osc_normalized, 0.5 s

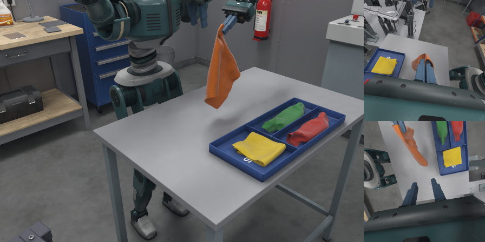R 446 -126 420, -1 25 -97, 100 0 -1, 35. L 411 37 360, 1 -82 -58, -100 0 -2, 2. Base. Camera 1197 -885 665, -65 58 -49, 68 74 -2

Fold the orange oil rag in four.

[-0.013, -0.041, -0.100, 0.117, 0.005, 0.000, 0.37, 0.022, 0.026, 0.021, 0.148, 0.007, 0.003, 1.00, 0.000, 0.000, 0.000]
